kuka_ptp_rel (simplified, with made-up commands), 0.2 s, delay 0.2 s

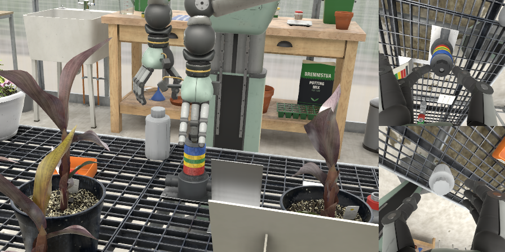R joints 107 38 -118 137 -68 -2 -121, 353 -164 943, -1 0 -100, 59 -81 -1, 86, tips 0 -52 145, 23 51 147, 0 51 147, -23 51 147. L joints 94 5 -106 78 -75 7 170, 551 -5 921, 0 0 -100, -99 -13 0, 42, tips 0 30 145, 23 -101 131, 0 -29 147, -23 -102 129. Torso joints 772. Base. Camera 1621 217 1337, -92 -20 -34, -23 97 4

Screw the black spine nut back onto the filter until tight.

R: PTP_REL {A1 -0.04, A2 0.07, A3 -0.05, A4 0.08, A5 0.02, A6 -0.12, A7 0.00}
R: GRIP(85.8)
L: PTP_REL {A1 -0.52, A2 0.18, A3 0.64, A4 0.11, A5 -0.39, A6 -0.67, A7 0.24}
L: GRIP(42.5)
